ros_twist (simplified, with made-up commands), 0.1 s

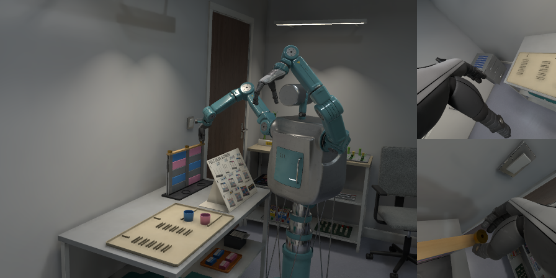R 255 -672 282, 0 1 -100, -30 -95 -1, 36, tips 15 21 124, 21 72 125, 4 72 125. L 478 184 624, 0 0 -100, -100 0 0, 96, tips 15 12 123, 21 -106 124, 4 -106 125. Base. Camera 1537 1370 750, -54 -82 -18, -84 54 4

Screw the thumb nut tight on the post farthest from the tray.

right_twist: {linear: {x: -0.001, y: 0.002, z: -0.003}, angular: {x: 0.04, y: -0.07, z: 2.12}}
right_gripper: {position: 0.036}
right_thumb: {thumb_x: 0.000, thumb_y: 0.000, thumb_z: 0.000}
right_index: {index_x: 0.000, index_y: 0.000, index_z: 0.000}
right_middle: {middle_x: 0.000, middle_y: 0.000, middle_z: 0.000}
left_twist: {linear: {x: 0.000, y: 0.000, z: 0.000}, angular: {x: 0.00, y: 0.00, z: 0.00}}
left_gripper: {position: 0.096}
left_thumb: {thumb_x: 0.000, thumb_y: 0.000, thumb_z: 0.000}
left_index: {index_x: 0.000, index_y: 0.000, index_z: 0.000}
left_middle: {middle_x: 0.000, middle_y: 0.000, middle_z: 0.000}
cmd_vel: {linear: {x: 0.000, y: 0.000}, angular: {z: 0.00}}
